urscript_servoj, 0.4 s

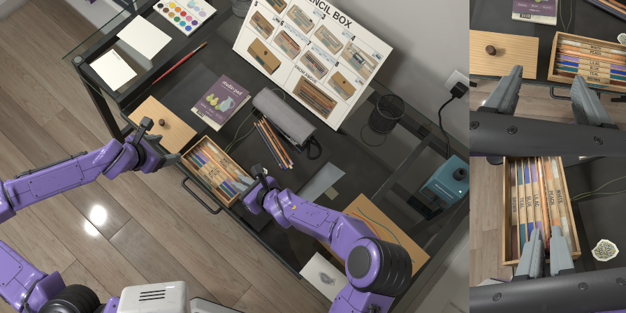R joints 127 10 30 108 116 -13 14, 520 32 802, 34 67 -66, 89 -45 1, 13. L joints 120 77 58 126 62 54 13, 524 237 879, 57 -30 -76, -46 -89 0, 63. Torso joints 626. Base. Camera 98 -81 2058, 36 11 -93, 31 -95 1
servoj([2.2134, 0.1760, 0.5264, 1.8893, 2.0276, -0.2281, 0.2370]) # right
rq_move(221) # right
servoj([2.0955, 1.3419, 1.0042, 2.1961, 1.0876, 0.9436, 0.2216]) # left
rq_move(83) # left
set_torso([0.626])
set_base([0.000, 0.000, 0.0000])

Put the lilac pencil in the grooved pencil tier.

servoj([2.2254, 0.1995, 0.5423, 1.8979, 1.9921, -0.1978, 0.2497]) # right
set_base([0.000, 0.000, -0.0002])
